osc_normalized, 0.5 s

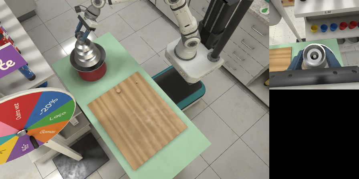R 694 -261 363, 68 3 -73, 4 -100 0, 56. Base. Camera 863 546 1274, -24 -36 -90, -83 55 0

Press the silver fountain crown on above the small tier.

[0.000, -0.003, -0.006, 0.000, 0.000, 0.000, 0.20, 0.000, 0.000, 0.000]
